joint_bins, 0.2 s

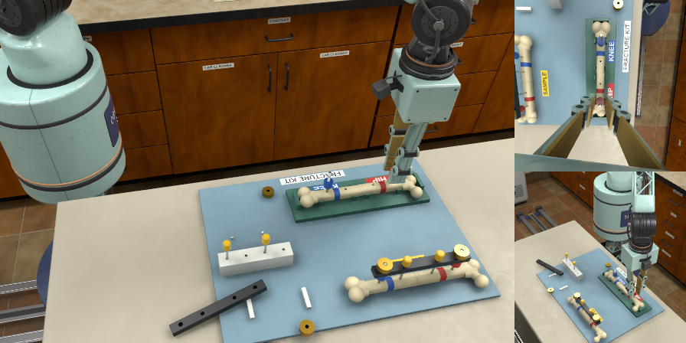R joints 32 44 94 0 42 -26, 736 -434 85, 0 0 -100, 10 99 0, 26. Torso joints 221. Base. Camera 330 -1070 775, 13 69 -71, 98 -18 1

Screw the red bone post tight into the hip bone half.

128 128 128 128 128 65 37 128 128 128 128
